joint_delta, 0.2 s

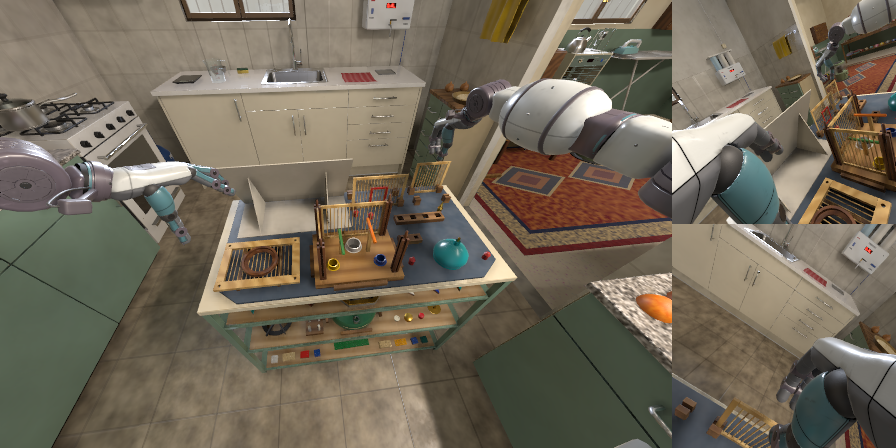R joints 111 60 -87 67 78 -51 17, 895 -588 200, 0 0 -100, 99 -12 0, 30, tips 21 33 153, 30 83 155, 5 83 154. L joints 115 72 -90 122 90 -36 10, 646 181 280, 8 -29 -95, -72 65 -25, 119, tips 21 14 152, 30 -130 154, 6 -130 154. Torso joints 450. Base. Head -14 46. Camera 209 -19 628, 68 -16 -72, -24 -97 0

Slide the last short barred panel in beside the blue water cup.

R496500500500499504501501t500500500i500500500m500500500 B500500500
